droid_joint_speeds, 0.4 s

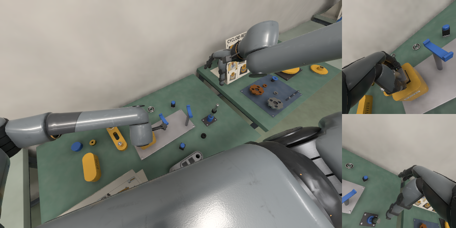R joints 9 143 -33 141 65 -14 71, 463 -358 341, 0 0 -100, 100 0 0, 96, tips 17 -13 122, 29 106 123, 6 107 125, -13 40 67. L joints 66 41 -87 119 -148 89 -69, 402 23 131, -1 0 -100, -97 -22 1, 35, tips 18 -21 124, 26 -73 125, 6 -73 125, -14 -43 56. Torso joints 754. Base. Camera 115 -23 714, 49 -18 -85, -34 -94 0

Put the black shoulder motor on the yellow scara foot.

[-0.03, -0.01, 0.03, -0.02, 0.01, 0.00, -0.01, 0.00, 0.000, 0.000, 0.000, 0.000, 0.000, 0.000, 0.000, 0.000, 0.000, 0.000, 0.000, 0.000, -0.03, -0.03, -0.03, -0.06, -0.04, -0.04, 0.01, 0.79, 0.000, 0.000, 0.000, 0.000, 0.000, 0.000, 0.000, 0.000, 0.000, 0.000, 0.000, 0.000, 0.000, 0.000, 0.000, 0.000]
